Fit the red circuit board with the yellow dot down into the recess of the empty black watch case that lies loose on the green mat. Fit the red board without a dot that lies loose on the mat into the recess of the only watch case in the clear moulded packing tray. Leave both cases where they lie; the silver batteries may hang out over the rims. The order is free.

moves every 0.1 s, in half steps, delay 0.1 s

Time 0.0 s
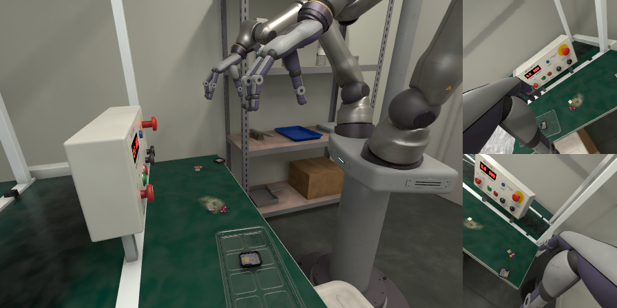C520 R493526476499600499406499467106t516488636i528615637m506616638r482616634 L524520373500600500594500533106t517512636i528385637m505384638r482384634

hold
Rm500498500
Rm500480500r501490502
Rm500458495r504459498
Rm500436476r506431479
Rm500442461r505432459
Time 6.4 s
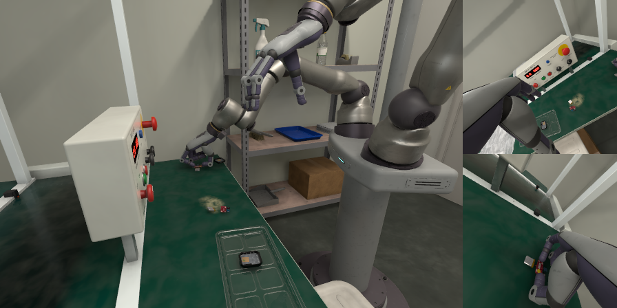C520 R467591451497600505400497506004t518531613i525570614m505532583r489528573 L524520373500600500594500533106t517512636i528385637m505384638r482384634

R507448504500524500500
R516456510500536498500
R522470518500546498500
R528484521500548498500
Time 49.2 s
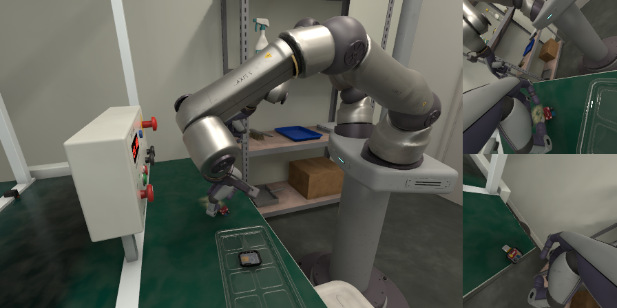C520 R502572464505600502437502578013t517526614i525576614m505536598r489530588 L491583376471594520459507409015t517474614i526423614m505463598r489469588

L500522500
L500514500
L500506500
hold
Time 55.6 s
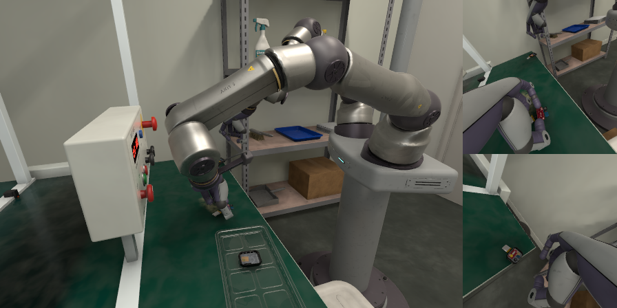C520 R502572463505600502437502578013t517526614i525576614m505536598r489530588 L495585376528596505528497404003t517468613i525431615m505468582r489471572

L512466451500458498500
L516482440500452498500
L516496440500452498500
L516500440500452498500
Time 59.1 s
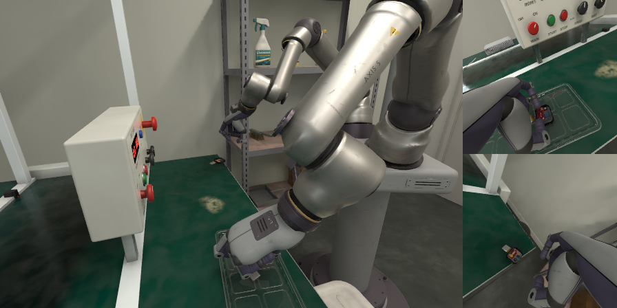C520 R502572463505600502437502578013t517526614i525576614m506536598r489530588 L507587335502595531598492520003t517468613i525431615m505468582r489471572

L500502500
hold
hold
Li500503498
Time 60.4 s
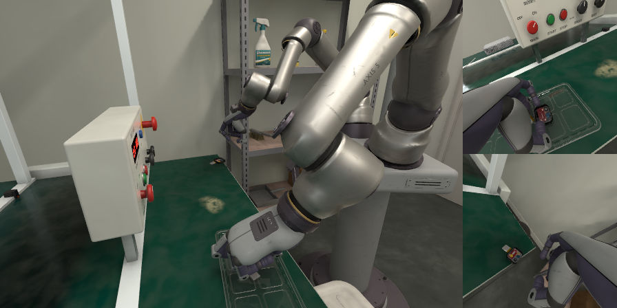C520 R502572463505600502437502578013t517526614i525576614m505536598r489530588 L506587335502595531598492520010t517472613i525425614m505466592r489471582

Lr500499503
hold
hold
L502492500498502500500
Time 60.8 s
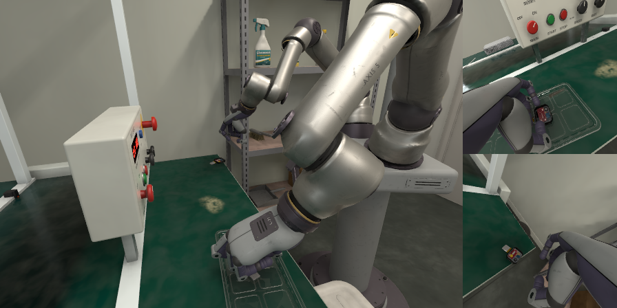C520 R502572463505600502437502578013t517526614i525576614m506536598r489530588 L506587335502595531598492520011t517472613i525426614m505464598r489469588

L506486499494506499500
L513488499489512495500
L519494498484520490500
L520500501480524489500
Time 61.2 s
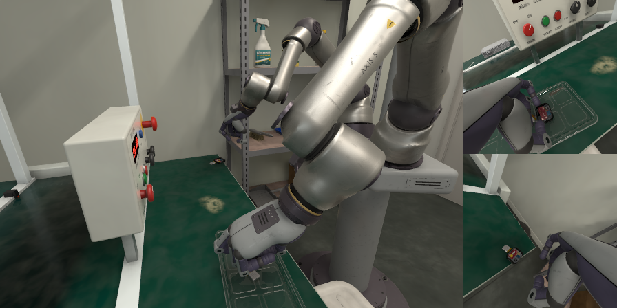C520 R502572463505600502437502578013t517526614i525576614m505536598r489530588 L509585335508597524599489512011t517472613i525426614m506464598r489469588

L518504500480522489500
L511512498487514493500
L504518499
L500516500
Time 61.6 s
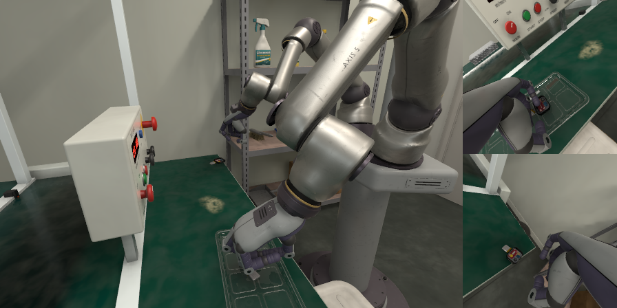C520 R502572463505600502437502578013t517526614i525576614m505536598r489530588 L512587334515598513599485502011t517472613i525426614m506464598r489469588

L500510500
hold
hold
hold
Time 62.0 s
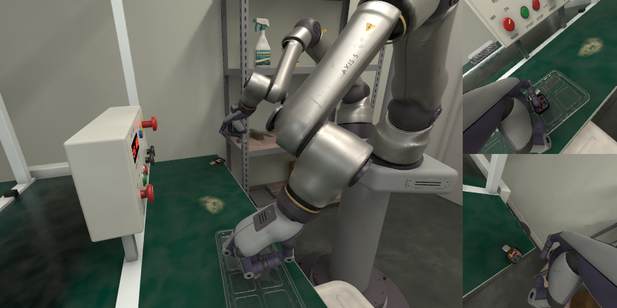C520 R502572464505600502437502578013t517526614i525576614m506536598r489530588 L512589334514598513599485502011t517472613i525427613m506464598r489469588

L502492500t500502501i500495502
L502478500i500494502
L503462497498500500500t500502501i500496501
L509452490i500500499
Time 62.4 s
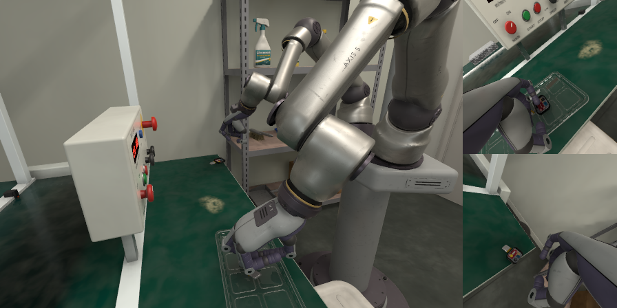C520 R502572463505600502437502578013t517526614i525576614m506536598r489530588 L512586334515598513599485502015t517474614i526422615m506464598r489469588

L528446476498502500500i500501499
L544446463498502501500
L544456463498502501500
L534468471
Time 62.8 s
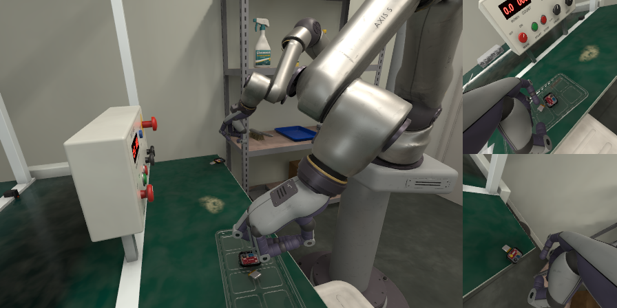C520 R502572463505600502437502578013t517526614i525576614m506536598r489530588 L519574328514598511599486502015t517474614i526422614m506464598r489469588

L519484482498500500500
hold
hold
hold
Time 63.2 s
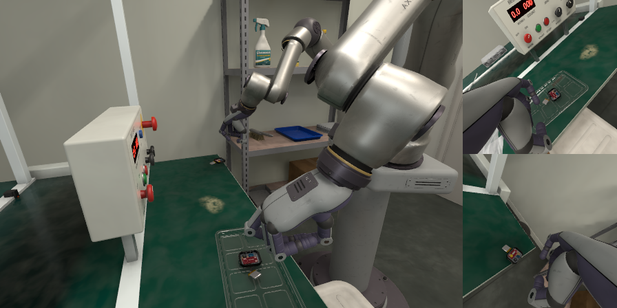C520 R502572464505600502437502578013t517526614i525576614m505536598r489530588 L522571325514599510599486502015t517474614i526422614m505464598r489469588

hold
hold
hold
hold
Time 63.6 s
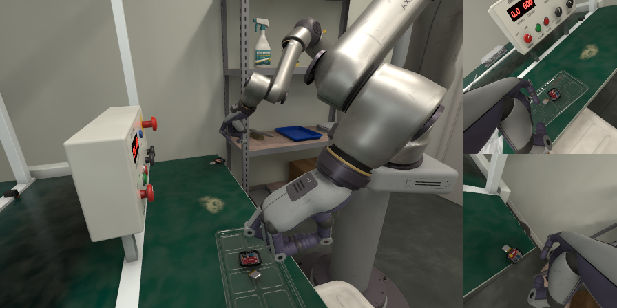C520 R502572463505600502437502578013t517526614i525576614m505536598r489530588 L522571325514599510599486502015t517474614i526422614m505464598r489469588

hold
hold
hold
hold
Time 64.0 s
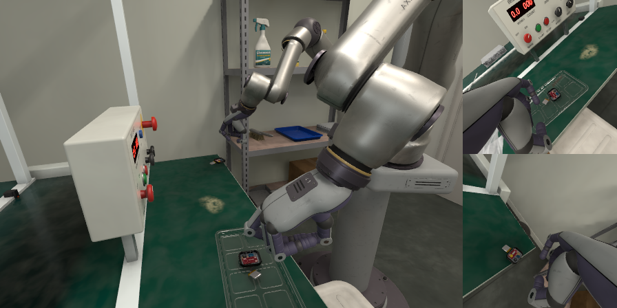C520 R502572463505600502437502578013t517526614i525576614m505536598r489530588 L522571325514599510599486502015t517474614i526422614m505464598r489469588

done
